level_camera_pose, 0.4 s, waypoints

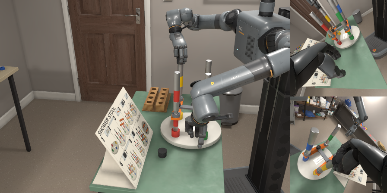R 169 540 1439, 1 100 -1, 15 -1 -99, 31, tips 16 22 123, 26 69 124, 6 69 125, -14 43 56. L 183 683 951, 0 100 0, 16 0 -99, 49, tips 17 -14 124, 26 -79 125, 6 -80 124, -13 -41 67. Base. Camera 916, -1 46 89, 100 3 0
R542635610501600499515499401031t500500500i500500500m500500500r500500500 L546671488500600500516500401049t500500500i500500500m500500500r500500500 B500500500

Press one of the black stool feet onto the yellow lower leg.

R542639610502600500515500401016t504533489i499485495m500483494 L545671488500600500516500401049
